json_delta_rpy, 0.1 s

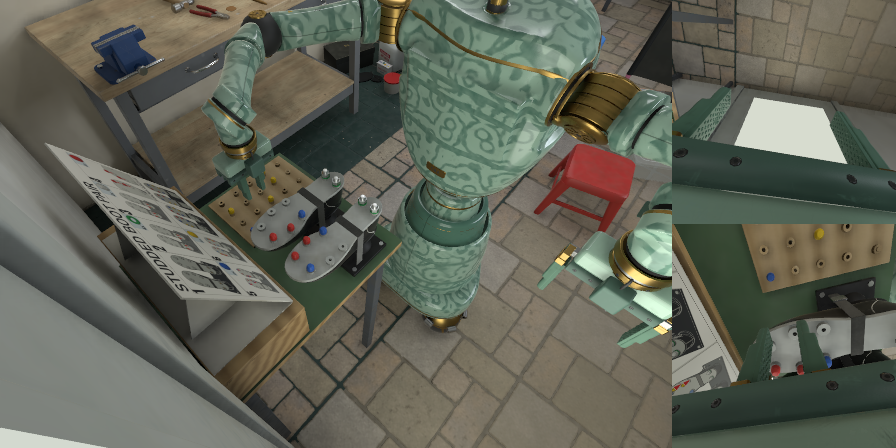R 571 -198 194, 0 0 -100, -100 -5 0, 28. L 407 412 307, 0 0 -100, 0 100 0, 110. Base. Camera 804 332 830, -38 -43 -82, -73 69 -2

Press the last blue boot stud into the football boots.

{"right": {"position": {"x": 5.5, "y": -8.4, "z": -19.3}}}
